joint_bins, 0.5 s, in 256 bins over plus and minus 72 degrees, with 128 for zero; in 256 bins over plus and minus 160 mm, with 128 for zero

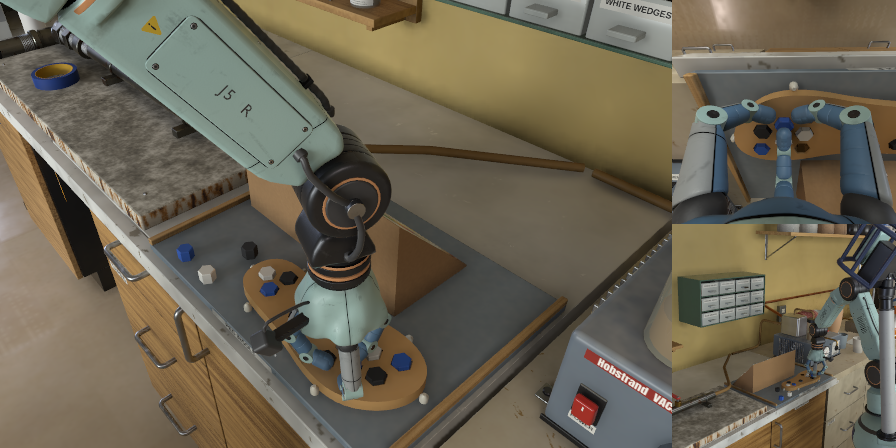R joints 32 18 117 6 38 -82, 345 -224 35, 0 -1 -100, 70 71 0, 20, tips 0 -19 133, 16 9 133, -15 9 133. Torso joints 271. Base. Camera 17 -454 554, 64 46 -62, 57 -82 -2

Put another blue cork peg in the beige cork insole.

128 130 129 128 125 128 37 128 128 128 128 128 128 128 129 128 128 128 128 128
